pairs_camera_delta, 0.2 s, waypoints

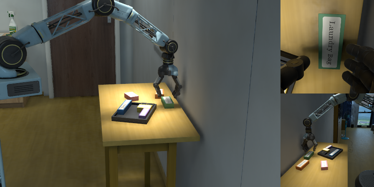R 157 -1 2248, 0 95 30, 100 -2 9, 65, tips 0 -45 176, 30 43 179, 0 43 178, -30 43 179. Camera 780, 0 -95 -31

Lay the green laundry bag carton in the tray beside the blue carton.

position x=+4 y=+3 z=+2 rotation rx=+0.6 ry=-0.6 rz=-0.7 grip=+1 thumb thumb_x=+0 thumb_y=+0 thumb_z=+0 index index_x=+0 index_y=+0 index_z=+0 middle middle_x=+0 middle_y=+0 middle_z=+0 ring ring_x=+0 ring_y=+0 ring_z=+0
